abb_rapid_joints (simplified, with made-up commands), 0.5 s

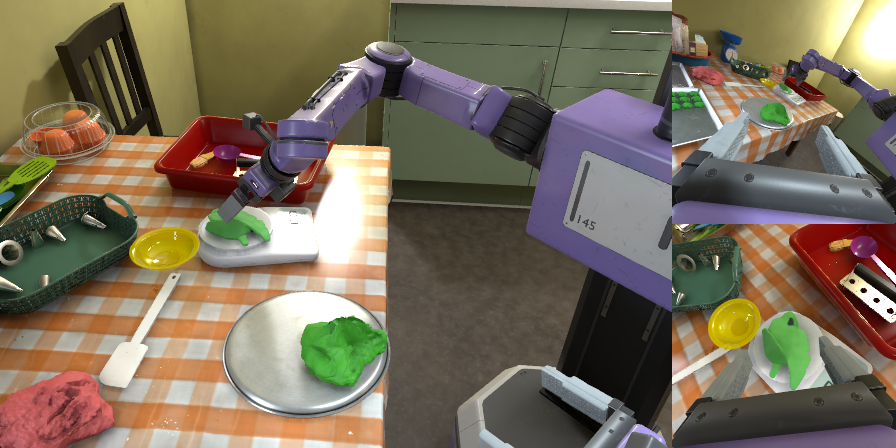R joints 129 74 54 106 20 119 58, 507 -511 112, 19 -61 -77, -95 -30 0, 94. L joints 129 37 28 84 64 -82 98, 565 115 190, -2 -99 -13, -98 0 18, 94. Torso joints 554. Camera 969 287 712, -53 -62 -58, -76 64 1
T_ROB_R: MoveAbsJ [129.0,74.3,54.4,106.1,20.4,119.4,58.1], v10, fine, tool0;
T_ROB_R: g_MoveTo 93.7;
T_ROB_L: MoveAbsJ [129.3,36.6,28.1,84.0,63.9,-82.0,98.3], v10, fine, tool0;
T_ROB_L: g_MoveTo 94.0;
Set_torso [554.0];

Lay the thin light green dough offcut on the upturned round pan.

T_ROB_R: MoveAbsJ [122.5,75.9,53.5,103.1,21.9,108.9,64.1], v150, fine, tool0;
T_ROB_R: g_MoveTo 94.0;
